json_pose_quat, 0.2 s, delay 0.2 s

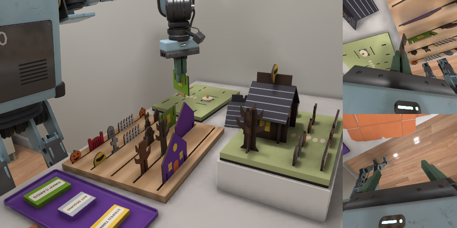R 310 -507 1057, 0 0 -100, 0 -100 0, 110. L 423 357 960, 0 0 -100, -36 -93 0, 4. Base. Camera 1026 -334 1235, -63 67 -40, 74 67 -5
{"right": {"position": [0.310, -0.507, 1.057], "rotation": [0.000, -1.000, 0.000, 0.000], "gripper": 0.110}, "left": {"position": [0.423, 0.357, 0.960], "rotation": [0.001, 0.983, -0.185, 0.001], "gripper": 0.004}, "base": [0.000, 0.000, 0.000]}

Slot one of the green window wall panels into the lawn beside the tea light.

{"left": {"position": [0.403, 0.453, 0.936], "rotation": [-0.002, 1.000, -0.025, 0.003], "gripper": 0.000}}
